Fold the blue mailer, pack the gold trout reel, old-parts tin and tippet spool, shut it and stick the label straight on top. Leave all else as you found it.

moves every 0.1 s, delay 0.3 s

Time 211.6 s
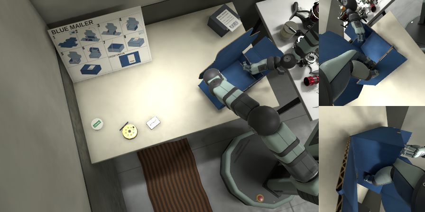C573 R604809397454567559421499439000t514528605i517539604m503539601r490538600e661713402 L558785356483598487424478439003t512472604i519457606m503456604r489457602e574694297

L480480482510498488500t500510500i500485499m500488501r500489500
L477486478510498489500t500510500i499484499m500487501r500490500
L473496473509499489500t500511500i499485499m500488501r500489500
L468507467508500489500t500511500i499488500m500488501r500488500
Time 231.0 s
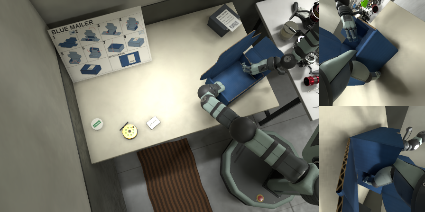C573 R604809396455568558421499439012t514523605i517547604m506547603r489546601e660713402 L566815361499600502422500438020t513477604i518445605m503445605r490444602e566723297

Rt500502500m498503500
hold
Rt500503500
hold
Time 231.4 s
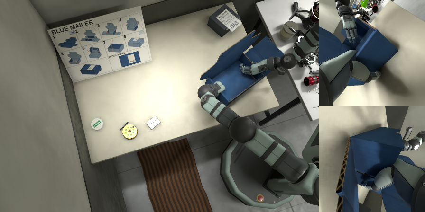C573 R604809396455568558421499439031t512514604i517559605m505558605r489558602e660713402 L566815361499600502422500438020t513477604i518445605m503445605r490444602e566723297

hold
R505483492502500502500t500497501i501504500m500503501r500504500
R511466485t500492501i501507500m500507501r500507500
R512461486498501499500t500490500i500510500m500510500r500510500
R510465491494501496500t500489500i500511500m500511500r500511500
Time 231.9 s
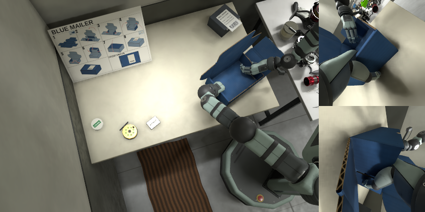C573 R605808396455568558421499439029t512517604i517559605m503559605r489559602e660713402 L566815361499600502422500438020t513477604i518445605m503445605r490444602e566723297

R507471497489500494500t500489500i500511500m500511500r500511500
R506476501486500492500i500508500m500508500r500508500
R506478503484501491500t500497500
R505479503484502490500
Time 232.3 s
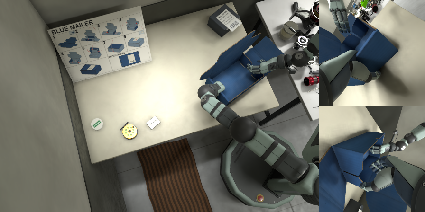C573 R610793391456571555420498440052t512506605i518571606m503571606r489571602e666698400 L566815361499600502422500438020t513477604i518445605m503445605r490444602e566723297

R505479504484502490500
R506480504484501491500
R507483506484501491500
R508485508485501491500
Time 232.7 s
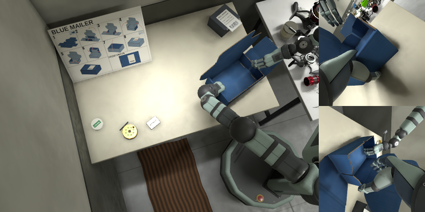C573 R613784391467587537419494441063t512501605i518577606m503577605r489577602e668680392 L566815361499600502422500438020t513477604i518445605m503445605r490444602e566723297

R516489515487502494500
R525493522488503497500
R532500528489503499500
R535505533490503500500
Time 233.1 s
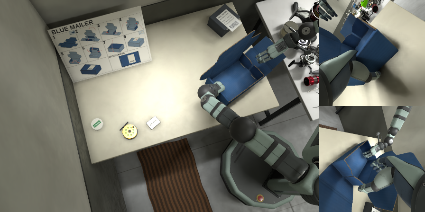C573 R618776393479596516418491444063t512501605i518577606m503577605r489577602e672672387 L566815361499600502422500438020t513477604i518445605m503445605r490444602e566723297

R536507534490503500500
R536508533491503500500
R535512532492502501500
R532518531493499502500
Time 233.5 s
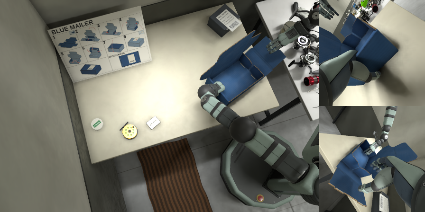C573 R633777406480598501415484450063t512501605i518577606m503577605r489577602e684676392 L566815361499600502422500438020t513477604i518445605m503445605r490444602e566723297

R529526528494495504500
R525530524495493505500
R516520515498496504500
R505507505
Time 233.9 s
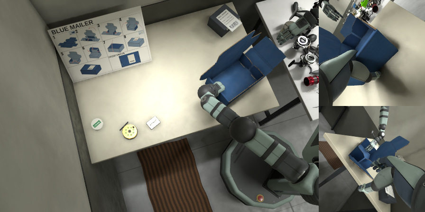C573 R648783419478597490416476452063t512501605i518577606m503577605r489577602e697689399 L566815361499600502422500438020t513477604i518445605m503445605r490444602e566723297

hold
hold
hold
hold
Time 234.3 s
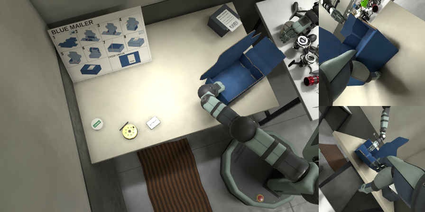C573 R654790424474595486419470449063t512501605i518577606m503577605r489577602e704704403 L567815361499600502422500438020t513477604i518445605m503445605r490444602e566723297

R497513498497498503500 L500516495
R494524495494497505500
R492526495494498505500
R489519493496498505500
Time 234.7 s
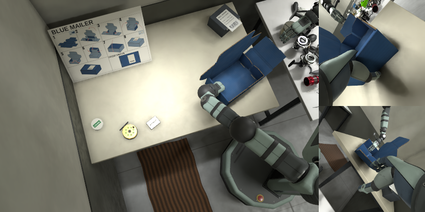C573 R653790424473595486420470449063t512501605i518577606m503577605r489577602e704703403 L566815361499600501422500438020t513477604i518445605m503445605r490444602e566723297

R485506489498499503500
R481494486
R478487485500500500500
R480485486
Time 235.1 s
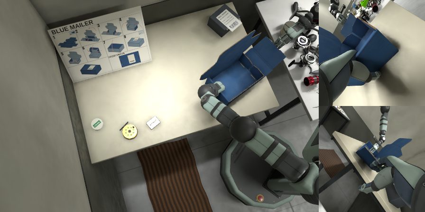C573 R650799421467592477424460449063t512501605i518577606m503577605r489577602e705718405 L567815362499600502422500438020t513477604i518445605m503445605r490444602e566723297

R481483487
R482481488e497480497
R482482487
R481484486
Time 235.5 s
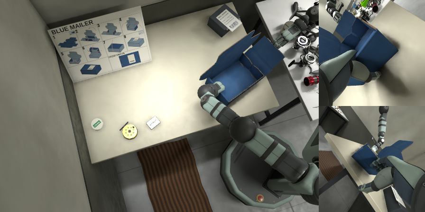C573 R642794415467591477424459449063t512501605i518577606m503577605r489577602e701711406 L566815361499600502422500438020t513477604i518445605m503445605r490444602e566723297

R479486485
R480488486
R487493491
hold
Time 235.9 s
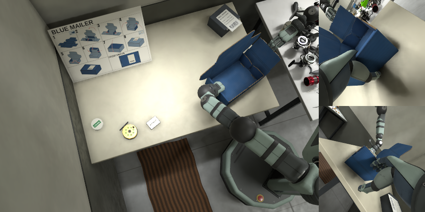C573 R634786409467591477424459449063t512501605i518577606m503577605r489577602e699703404 L566815361499600502422500438020t513477604i518445605m503445605r490444602e566723297

Rm500501500
R499500500
hold
R493498496
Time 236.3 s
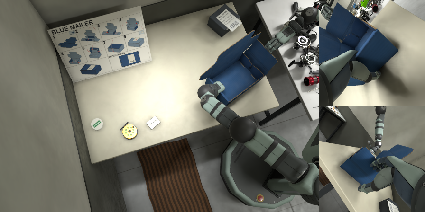C573 R630784406467591477424459449063t512501605i518577606m503577605r489577602e696700404 L566815361499600502422500438020t513477604i518445605m503445605r490444602e566723297

R482496488501500498500
R474495482502500497500
R471497479503500497500
R472503479502500497500
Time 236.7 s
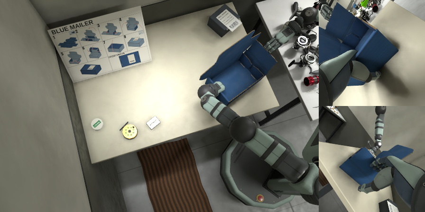C573 R628783405467591477424460449063t512501605i518577606m503577605r489577602e696699404 L566815361499600502422500438020t513477604i518445605m503445605r490444602e566723297

R473510480
R476516483
R480521486500500501500
R484525488499500501500
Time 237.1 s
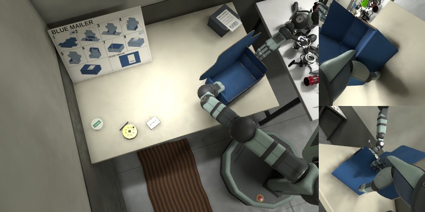C573 R616783397471593480423464447063t512501605i518577606m503577605r489577602e686694403 L566815361499600502422500438020t513477604i518445605m503445605r490444602e566723297

R488528491i500502500
R493529495502500498500i500501500
R498527499506500493500
R501521501507500491500m500499500
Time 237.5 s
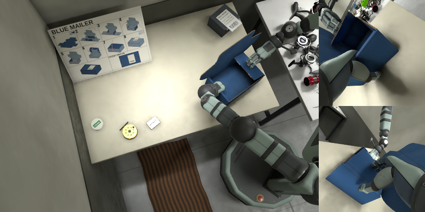C573 R609792391470593478423463448063t512501605i518577606m503578605r489577602e678701404 L567815362499600502422500438020t513477604i518445605m503445605r490444602e566723297

R500511501504500494500
hold
hold
R500503501502500497500i500501499r500499500
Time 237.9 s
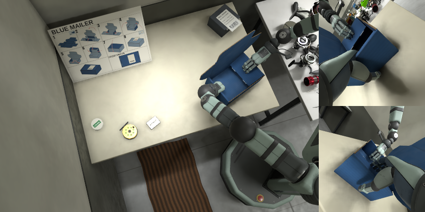C573 R609802391478596485421473446064t512501605i518578606m503578605r489577602e670705404 L567815361499600502422500438020t513477604i518445605m503445605r490444602e566723297

R501504502503500495500t501503500i500501500r500495500
R501505502503500495500
R501505502503500495500m500499500r501500500
Rt500503500r500501500
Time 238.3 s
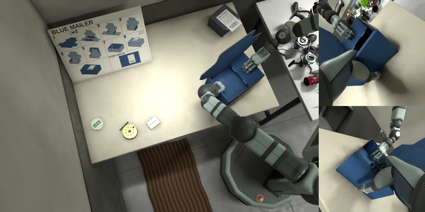C573 R609803391480597487420476445064t512501605i518579605m503578605r489577602e669705403 L567815361499600501422500438020t513477604i518445605m503445605r490444602e566723297

R500502501501500498500t500503500i500501500r500501500
Rt500503500
R500501500t500503500
Rt500504500i500497500m500498500r500499500
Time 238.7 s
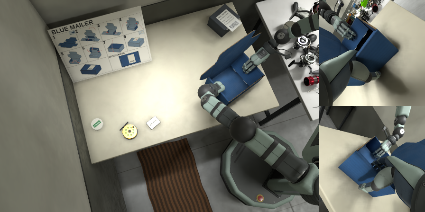C573 R610804392485598490419482444061t513505605i518579606m503578605r489576602e667703402 L567815361499600501422500438020t513477604i518445605m503445605r490444602e567723297

Rt500505500i500496501m500497501
R499502500501501498500t500505499i500495500m500496500
R500504501503501495500t500504499i500495500m500496500r500499500
R501504501504500493500t500504500i500495500m500496500r500499500
R500505501505500492500t500504500i500495500m500495500r500499500
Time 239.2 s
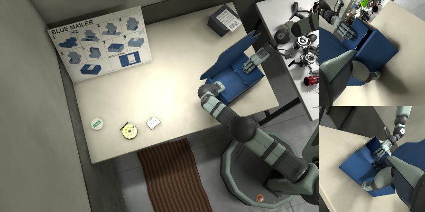C573 R610804392486598490419482444055t513510605i518578606m503577605r489576602e667703402 L567815362499600501422500438020t513477604i518445605m503445605r490444602e567723297

R500505501505500493500i500495500m500495500r500499500
Rt500503500i500495500m500495501r500499500
R500501501501500498500t500503500i500496500m500495501r500499500
Rt500504500i500496500m500495500r500499500
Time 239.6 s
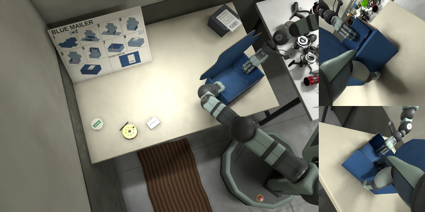C573 R610806392495600496417494444045t513515604i518573606m503573605r489575602e663700400 L567815361499600501422500438020t513477604i518445605m503445605r490444602e567723297

R499501500i500496500r500499500
Rt500503499i500496499m500495499r500499500
R499501500t500503499i500496499r500499500
R500502501500500499500i500496500m500495500r500499500
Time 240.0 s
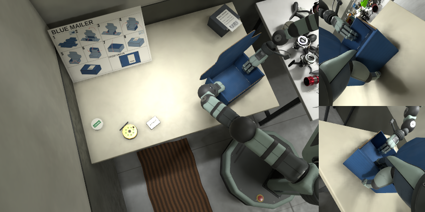C573 R611806392497600498417496444038t513519604i518570606m503570605r489574602e661699399 L567815362499600501422500438020t513477604i518445605m503445605r490444602e567723297

R501502502501500499500t500502500i500496500m500495500r500499500
R501503502501500499500t500503500i500496500r500499500
R501503502501500498500t500504500i500496500m500495500r500499500
R501504502501500498500t500505499i500495499m500494499r500498500
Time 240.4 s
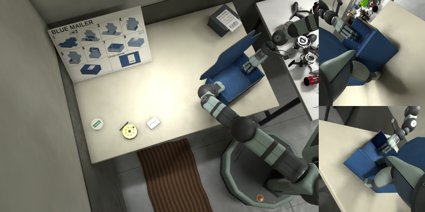C573 R611807392498600498417497444032t513522603i518567605m503567605r489573602e661699399 L567815362499600501422500438020t513477604i518445605m503445605r490444602e567723297

R502504502t500505498i500494499
Rt500505498i500493499m500494499r500498500
R502504503t500504499m500494499r500498500
Rt500503499i499493499r500498500
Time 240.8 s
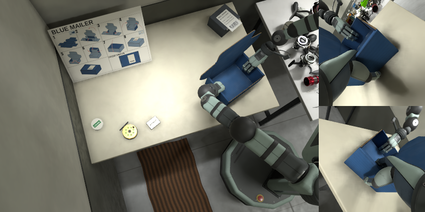C573 R611807393499600499418499443027t514527603i518566605m503566605r490572602e660699399 L567815361499600501422500438020t513477604i518445605m503445605r490444602e567723297

Rt500503499i499492499m500493499r500498500
Rt500505499i499490499m500492499r500498500
Rt500506499i500490499r500497500
Rt501506498i500490499m500492499
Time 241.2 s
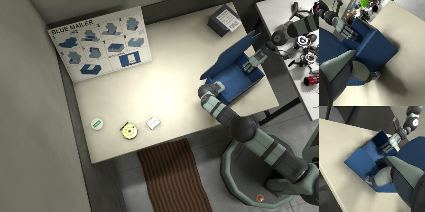C573 R611807393499600499418499443021t514531601i518565605m503565605r490569602e660699399 L567815361498600501422500438020t513477604i518445605m503445605r490444602e567723297

Rt501507497i500490498r500497500
Rt501508497i500489498m500492499r500497500
Rt501509497r500497500
Rt501510496i499488498m501491498r500497500
Rt501511495i499487498r500497500
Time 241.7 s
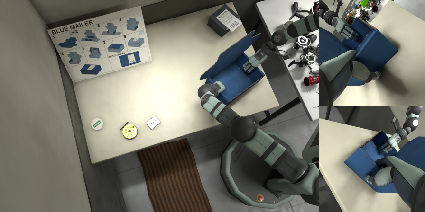C573 R611807393499600499418499443019t514532601i518563605m503564605r490566602e660699399 L567815361498600501422500438020t513477604i518445605m503445605r490444602e567723297

Rt501512495m500490498r500497499
Rt501513494i500486497r500496499
Rt502514494
Rt502515493i499485497
Rt502516492i499485496m501490497
Rt502517492i499484496m501489497
Rt502517491
Rt502518491i500483496
Rt503519490m500488497r500496500
Rt503520489i499482495
hold
Rt503522488i499481495r500495499
hold
Rt503523487i500480495m500487497r501494499
Rt503524486i500479494
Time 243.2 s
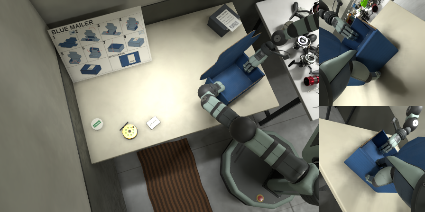C573 R611807393499600499418498443017t514533601i517563605m504563605r489564602e660699399 L567815361498600501422500438020t513477604i518445605m503445605r490444602e567723297

hold
Rt504526484i499478493m500486496
hold
hold
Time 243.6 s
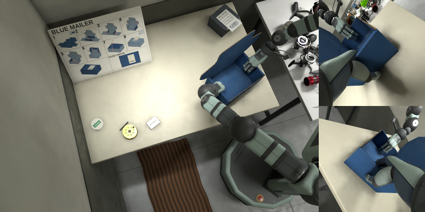C573 R611807393499600499418498443017t514533601i518562605m503563605r490563602e660699399 L567815361499600501422500438020t513477604i518445605m503445605r490444602e567723297

hold
R502504502501501498500
hold
hold
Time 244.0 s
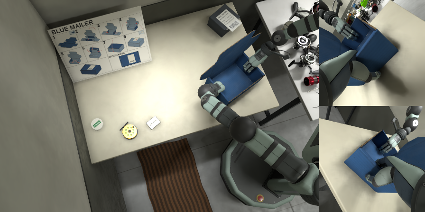C573 R611807393499600499418498443016t514534601i518562605m503563605r490563602e660699399 L567815361499600501422500438020t513477604i518445605m503445605r490444602e567723297

hold
hold
hold
R502503502r500495499
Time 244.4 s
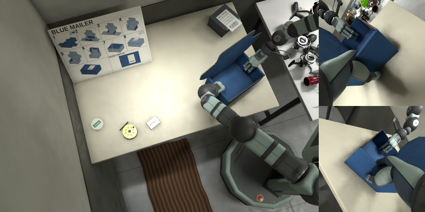C573 R611807393499600499418499443015t514534601i518561604m503562605r490562602e660699399 L567815361499600501422500438020t513477604i518445605m503445605r490444602e567723297

hold
Rt504528483i499477493m501485496r500495499
hold
hold
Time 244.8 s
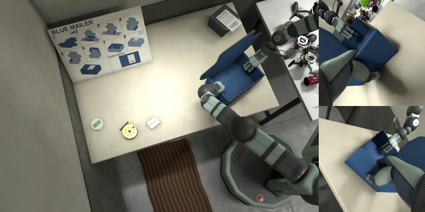C573 R611807393499600499418499443013t514535601i518560604m503560604r490561602e660699399 L567815361499600501422500438020t513477604i518445605m503445605r490444602e567723297

Rt504525485i500481493m500488497r500496500
Rt503520488i500484494m500490497r500497500
Rt501508496i500494498m500496499r500499500
Rt500500499i500501500m501500499r500501499
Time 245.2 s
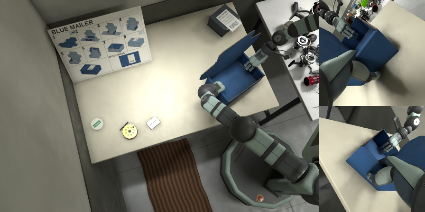C573 R612808393500600500417500444003t514539599i516555604m503556604r490557601e660699399 L567815362499600501422500438020t513477604i518445605m503445605r490444602e567723297

Rt500500499m501501499
Rt500500499i500501500r500502500
Rt500499500m500501500r500502500
Rt500498500i500502500m500502500r500503500
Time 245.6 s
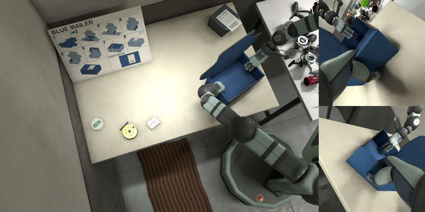C573 R612808393500600500417500444006t513537600i516556604m503557604r490558601e660699399 L567815362499600501422500438020t513477604i518445605m503445605r490444602e567723297

Rt500496500i500504500m500504500r500503500
Rt500497500r500501500
Rt500496501
Rt500490504i501501501m500500501r500500501
Rt500488504r500499501
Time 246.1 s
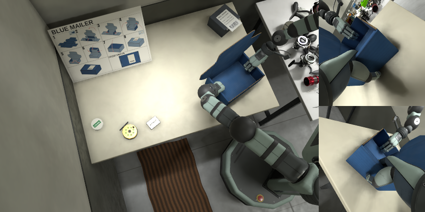C573 R612808393500600500417500444013t513534600i516560604m504560604r490561601e660699399 L566815361499600501422500438020t513477604i518445605m503445605r490444602e567723297

Rt500489503m500499501r500500501
Ri501499500
Rt500496501
Rt500500501m500499500r500498500
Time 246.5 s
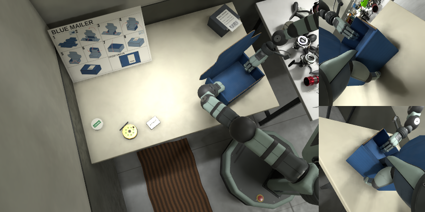C573 R612808393500600500417500444025t513524603i517562605m504561605r490561602e660699399 L566815361499600501422500438020t513477604i518445605m503445605r490444602e566723297

Rt500504500i500496500m500496500r500495500
Rt500505500m500495500r500495500
Rt500505500i500496500m500495500r500495500
Rt500504500i500496500m499500500r500500499
Rt499504500i500495500m500501500
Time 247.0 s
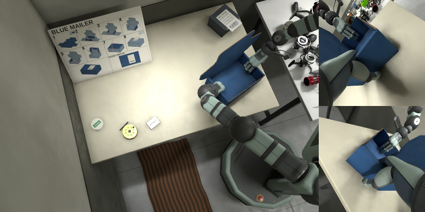C573 R612808393500600500417500444026t513521605i518560605m504559605r490559602e660699399 L566815361499600501422500438020t513477604i518445605m503445605r490444602e566723297

Rt499504500i500499500r500501500
Rt500504500i500501500
Rt500504500
Rt500504500
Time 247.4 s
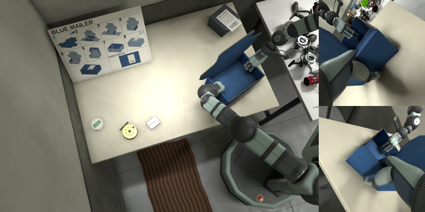C573 R612808393500600500417500444018t513526605i518556606m503558606r490558602e660699399 L566815361499600501422500438020t513477604i518445605m503445605r490444602e566723297

Rt500504500
Rt500504500
Rt500505500
Rt500503498i500496499m500498499r500499500
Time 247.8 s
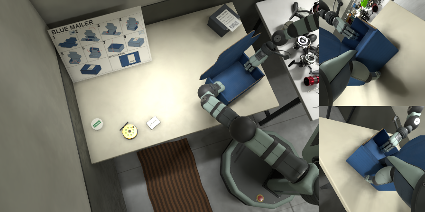C573 R612808393500600500417500444014t513531605i518557606m504558606r490558602e660699399 L566815362499600501422500438020t513477604i518445605m503445605r490444602e566723297

Rt502515493i499489497m500494498r500497499
Rt504526484i499481493m500490496r500495498
Rt506534476i499476490m500487495r500493498
Rt506532477
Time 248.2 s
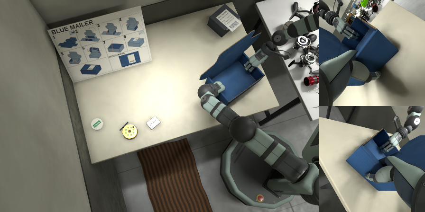C573 R612808393500600500417500444009t513536604i518557606m504558605r490558602e660699399 L566815362499600501422500438020t513477604i518445605m503445605r490444602e566723297

hold
Ri500477490
hold
hold
hold
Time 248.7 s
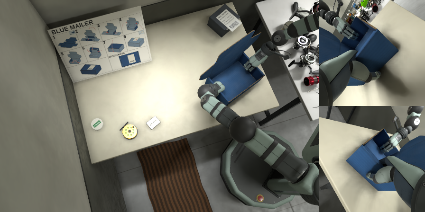C573 R612808393500600500417500443003t513539602i517554605m503555605r489556602e660699399 L566815361499600501422500438020t513477604i518445605m503445605r490444602e566723297

R499501500t503527483i496481493m501491497r501495499
R499505500t501511495i498493498m500496499r500498500
R499510500t500499500i501500500m499500500r499500500
R499513500i501501500m499501500r500501500
R500516500i501501500m500501500
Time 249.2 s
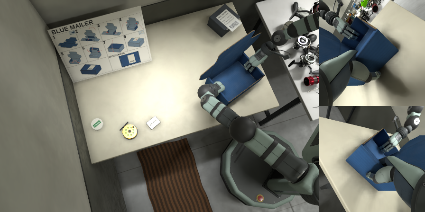C573 R612808393500600500417500444004t514539603i519554605m504556605r490556602e660699399 L566815362499600502422500438020t513477604i518445605m503445605r490444602e566723297

R499510500t500500499m500501500r500501500
R500505500t500498500i501502500m500502500r500503500
Rt500497500i501504500m500504500
Rm500503500
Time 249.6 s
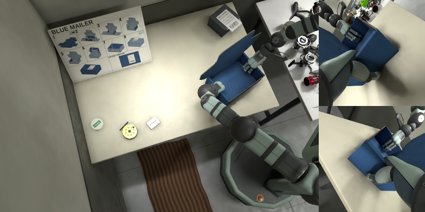C573 R612812393500600500417500444008t514536603i520556605m503557605r489557602e659703399 L567815362499600501422500438020t513477604i518445605m503445605r490444602e567723297

R501504500i500501500m500501500r500499500
R501504500t500494501i498499500m500499500
R501506500t500491501i497498500m500498500r500498500
R501509500t499491501r500498500
R501511500i498498500m500498500r500498500
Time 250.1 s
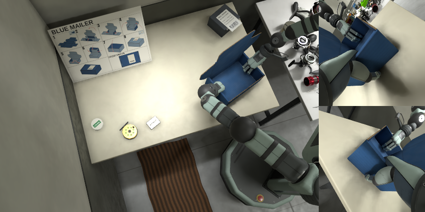C573 R611812393500600500417500444014t513533603i521560605m503560605r489560602e658703399 L567815361499600501422500438020t513477604i518445605m503445605r490444602e567723297

R502511501i499498500m500498500
R503510501m500498500
Rt500499500
L499517494
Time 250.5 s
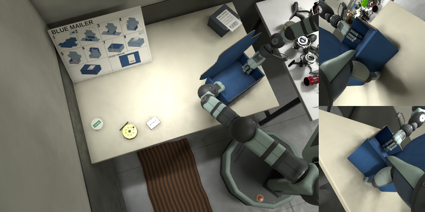C573 R611813393499600500417500444021t513524604i518558605m503558605r489557602e658704399 L566815361499600501422500438020t513477604i518445605m503445605r490444602e567723297

hold
hold
R503510501
R503512501
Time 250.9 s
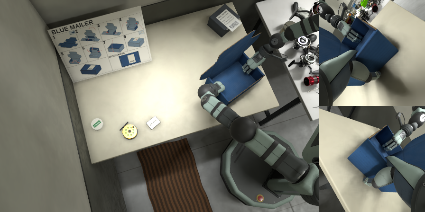C573 R611814393499600500417500444021t513523604i518556605m503557605r489557602e658704399 L567815361499600501422500438020t513477604i518445605m503445605r490444602e567723297

R503513502
R504514502
hold
R504515502
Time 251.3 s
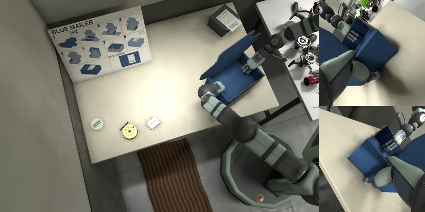C573 R611814393499600500417499444021t513523604i518556605m503556605r489557602e658705399 L567815361498600501422499438020t513477604i518445605m503445605r490444602e567723297

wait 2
R502508501t500497500i500503500m500502500r500502500 L500510496t500503501i500497500m500497500r500497500
R500500501t500494500i500506500m500506500r500506500 L500501498t500506501i500494500m500494500r500494500
R498487500 L500489499t500506500i500494500m500494500r500494500
R498471500 L500473500i500496500m500496500
